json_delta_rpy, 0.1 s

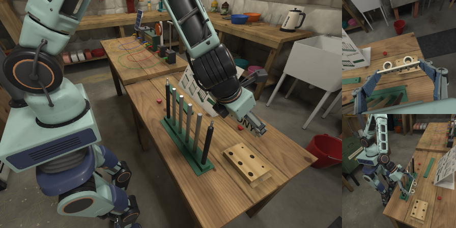R 523 -285 266, 61 -1 -79, -2 -100 0, 119. Base. Camera 129 -495 621, 38 66 -65, 86 -50 -1

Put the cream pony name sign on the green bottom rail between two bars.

{"arm": {"grip": 0.83}, "base": {"forward": -0.8, "left": 16.0, "turn_left": 0.0}}
